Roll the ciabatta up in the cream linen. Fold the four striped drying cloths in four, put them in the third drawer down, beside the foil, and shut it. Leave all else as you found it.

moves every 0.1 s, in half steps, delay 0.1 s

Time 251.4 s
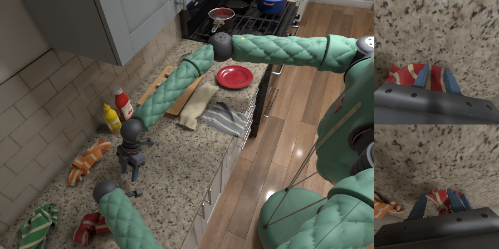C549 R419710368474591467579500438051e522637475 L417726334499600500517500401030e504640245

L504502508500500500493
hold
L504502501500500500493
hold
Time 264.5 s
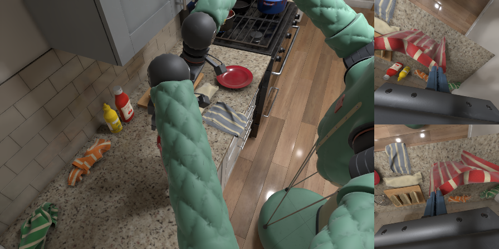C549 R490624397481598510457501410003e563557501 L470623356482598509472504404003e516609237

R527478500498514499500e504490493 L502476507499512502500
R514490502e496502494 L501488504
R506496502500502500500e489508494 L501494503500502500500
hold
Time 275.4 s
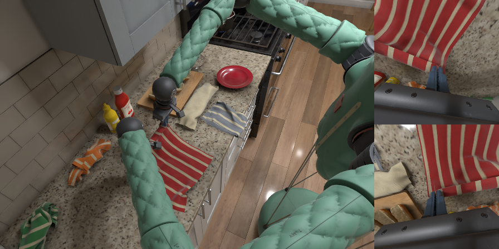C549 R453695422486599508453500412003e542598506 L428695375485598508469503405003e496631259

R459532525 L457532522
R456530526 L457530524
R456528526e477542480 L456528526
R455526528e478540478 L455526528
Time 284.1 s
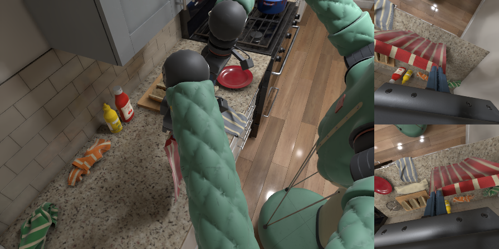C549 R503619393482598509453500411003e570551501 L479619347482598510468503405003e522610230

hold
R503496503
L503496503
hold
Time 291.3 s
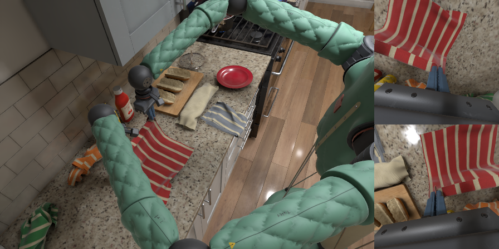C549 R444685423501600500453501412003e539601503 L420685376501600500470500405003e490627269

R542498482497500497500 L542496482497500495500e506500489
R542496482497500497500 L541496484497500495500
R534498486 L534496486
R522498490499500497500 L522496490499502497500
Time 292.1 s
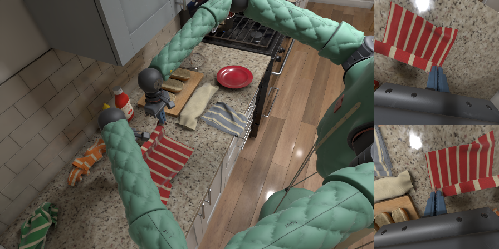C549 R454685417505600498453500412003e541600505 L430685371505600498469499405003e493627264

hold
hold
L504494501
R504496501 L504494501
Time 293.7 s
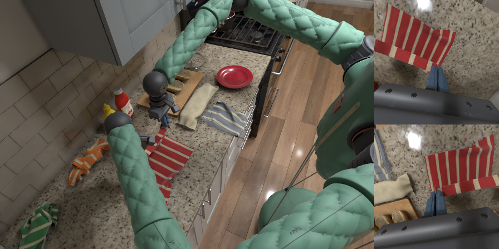C549 R459687412501600500453500412003e541598504 L435687366501600499469499405003e498629255

R532520479502502507500e489502482 L532520479504500506500
R531520481502500507500 L531520483504500508500
R530524484503500505500 L530524484502500507500
R530526486503500505500 L530526486503500505500
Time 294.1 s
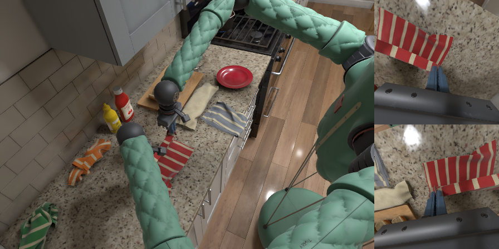C549 R466692407496600502453500412003e541596502 L442692361495600502469501405003e503630247

R530532486503500505500 L530530486503500505500
R527534488502500507500 L527532488503500505500
R526536490504500508500 L527536488503500505500
R526536490504500506500 L526538490503500505500
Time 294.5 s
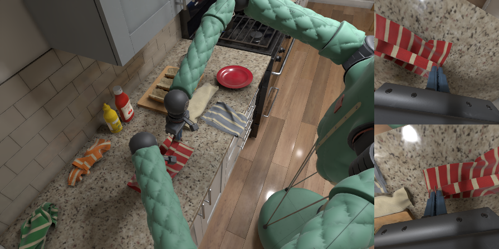C549 R471700404491600504453500412003e539597501 L447700358491600504470501405003e507634242

R524536491503500505500 L524536491502500507500
R521540492503500505500 L521538492503500505500
R521540492 L521540494503500505500e504516493
R520540492501500504500 L520540492503500505500e504512493
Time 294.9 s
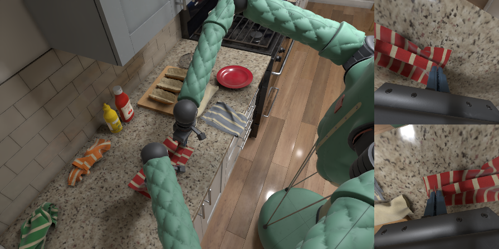C549 R476709402488599507453500412003e537600498 L452709356487599506470502405003e510638238

R516540495501500504500 L517540493
R514542496501500504500 L514540496501502503500
R509540499501502503500e483526480 L509540499501502503500
R506538500 L506538500
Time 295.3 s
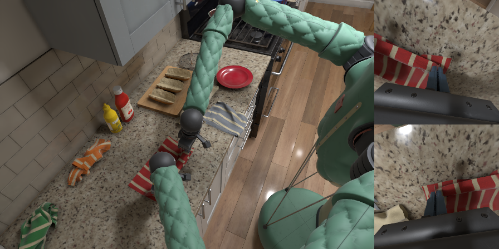C549 R479720400485599508453500412003e535603496 L455720354485599508469503405003e512641236

R504528499 L504528499
R504518501 L504518501
R503508503 L503506503
hold
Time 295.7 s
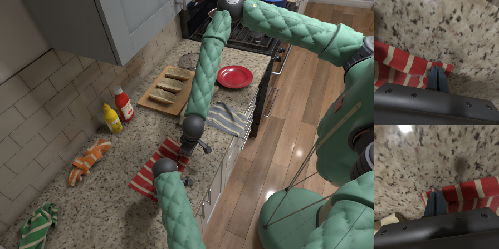C549 R479725400485599508453500412003e534606495 L455725354485599508469503405003e512643236

L502496501
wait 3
R502498501
L501498503
hold
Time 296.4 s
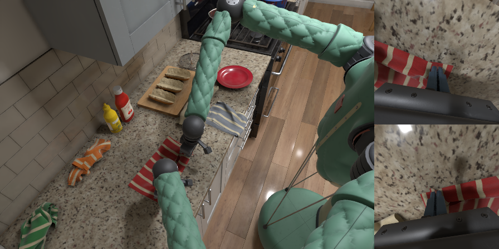C549 R479725400485599508453500412003e534606495 L455725354485599508469503405003e511643236

hold
hold
R501498503
hold
R502500501 L504498501
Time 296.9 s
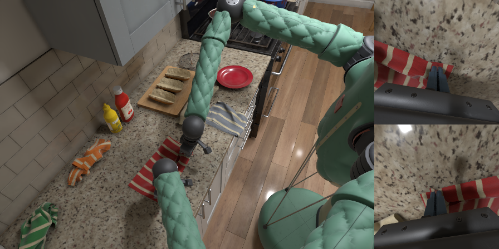C549 R479725400485599508453500412003e534606495 L454725354485599508469503405003e511643236

R504500501
R504500501 L502500501
L502498501
hold
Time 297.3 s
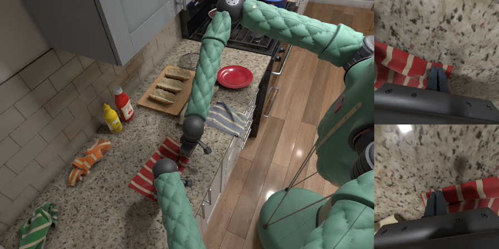C549 R479725400485599508453500412003e533606495 L455725354485599508469503405003e511643237

hold
R505500504500500500540 L503496499500500500540
R506498506500500500540 L500496494500500500540
R510498509500500500540 L499496491499500502539
R511496512500500500521 L499496489
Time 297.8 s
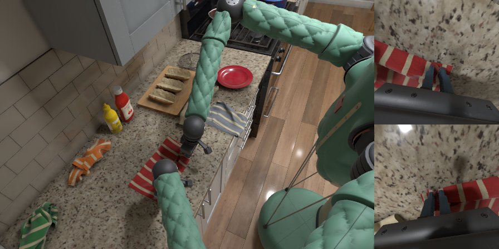C549 R479725401485598508453500412035e534606496 L454725353485599508469503405037e512643236

R511496512 L499496489
R512498510 L499496489
R510498507 L501498492
L501498496
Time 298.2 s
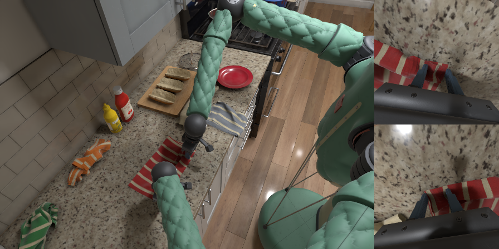C549 R481725403485598508453500412045e535606498 L453725351484598508469503405044e514643234

hold
hold
R504488501 L504488501
R506478500 L504476499
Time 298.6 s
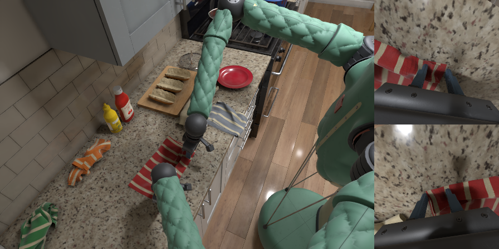C549 R481725403485599508453500412045e535605498 L453725351484598508469503405044e514643234

R506464500 L506464500
R506456500 L506456500501500498500
R504450501498498499500 L506452500501496498500
R503450503499498497500 L504450499499492497500
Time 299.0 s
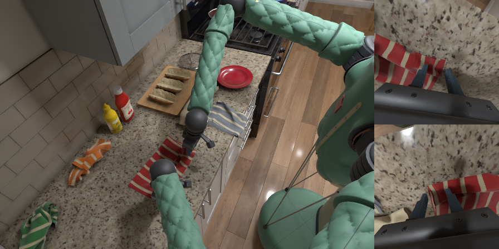C549 R482716403485599508453500412045e538601500 L454716350485599508470503405044e515641233

R500454506497500495500 L503452503499486496500
R496454511496500492500e507496511 L503454503500482494500
R490456518495500490500e508500515 L505456504500482494500
R488458524495500490500 L504456506499482496500
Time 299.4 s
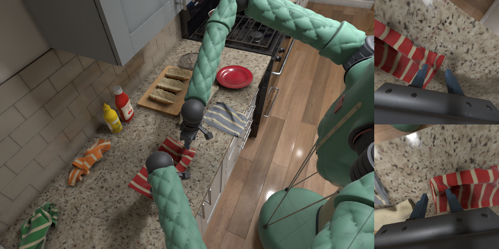C549 R481707405490599505453500411045e541598504 L454707350488599506482504402044e514638233

R485460529496500492500 L504458506499480496500
R481462532496500492500 L504462506499482496500e487488515
R476464534496500492500e500512506 L504462508499482496500e486486517
R476468534496500492500e504516514 L502466507499484496500e484490516
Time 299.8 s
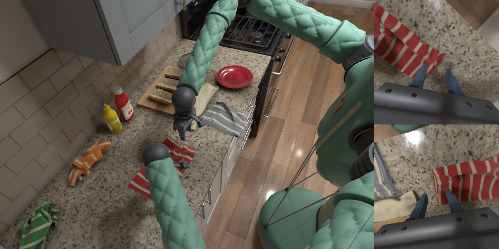C549 R476699412497600502454500411045e544597509 L455699352490599505496504400044e513635235

R482474530496500494500 L503476505499488496500
R486482523 L503482505501490496500
L503490503
R501496504500500500500
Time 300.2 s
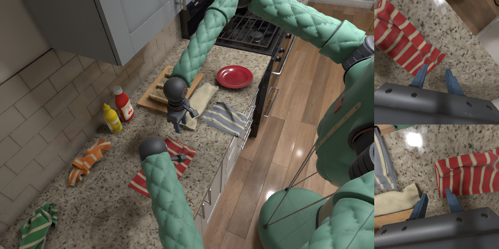C549 R472695417499600500454500411045e546598512 L455695352493600504504505400044e512634235

hold
hold
R497498501500500500519 L505496504500494500520
R492498499 L507496504500486500500
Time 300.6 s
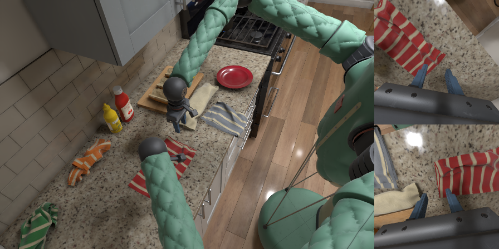C549 R472695417500600500454500411045e546598512 L455695352493600504506505400050e512634236

R486498498499500497500 L511498506502478501500
R482496496 L513498506504470501500
R478496495499500497500 L515496507504466499500
R479498493499500497500 L517496507504464499500
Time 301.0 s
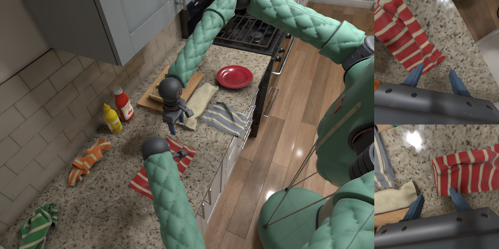C549 R467695416502600499454500411064e543600510 L457695353492600505526507404064e513634235

R477498495499500497500 L516498509504464499500e494498506
R478498495499502497500 L514498509504464499500
R480500496499502497500 L513496511504464499500
R478500495499500497500 L513500511503464499500
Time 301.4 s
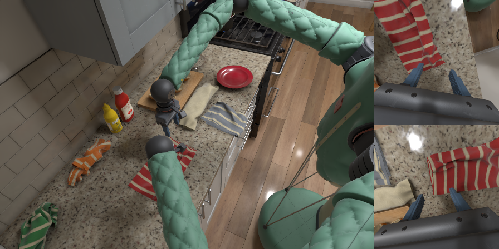C549 R462696414504600498453500412064e541603507 L459696355491599506552510415064e513634235

R479498493 L513500511503464499500
R481498494498500499500 L512500510504464499500
R481500494499500497500 L513498511504464499500
R482500492499500497500 L513498511504464499500
